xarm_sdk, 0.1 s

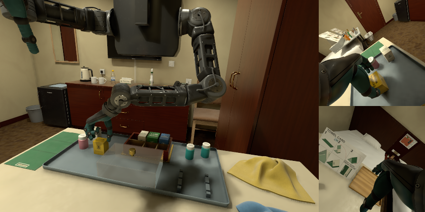R 629 -92 1212, 0 0 -100, 100 0 0, 96, tips 15 -12 123, 21 106 124, 4 106 125, -13 107 122. L 335 -106 875, 0 -2 -100, 1 100 -2, 58, tips 15 -10 124, 24 -83 125, 6 -84 125, -10 -40 66. Camera 862 239 1204, -94 -18 -30, -20 98 4
right.set_servo_cartesian([629.2, -92.0, 1212.3, -180.0, 0.0, 90.0])
right.set_gripper_position(850)
right.move_thumb(14.9, -12.0, 123.1)
right.move_index(21.1, 105.6, 124.2)
right.move_middle(3.9, 106.3, 125.3)
right.move_ring(-12.6, 106.7, 121.6)
left.set_servo_cartesian([334.6, -105.7, 875.3, -179.1, 0.1, 179.2])
left.set_gripper_position(518)
left.move_thumb(15.3, -10.0, 124.5)
left.move_index(23.8, -83.4, 125.2)
left.move_middle(6.4, -83.5, 125.5)
left.move_ring(-9.9, -39.7, 65.6)

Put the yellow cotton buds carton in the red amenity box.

right.set_servo_cartesian([629.2, -92.0, 1212.4, -180.0, 0.0, 90.0])
left.set_servo_cartesian([334.7, -105.0, 862.6, -179.1, 0.2, 179.1])
left.set_gripper_position(515)
left.move_thumb(15.4, -9.8, 124.5)
left.move_index(23.8, -84.1, 125.3)
left.move_middle(6.4, -83.7, 125.5)
left.move_ring(-9.9, -39.8, 65.3)
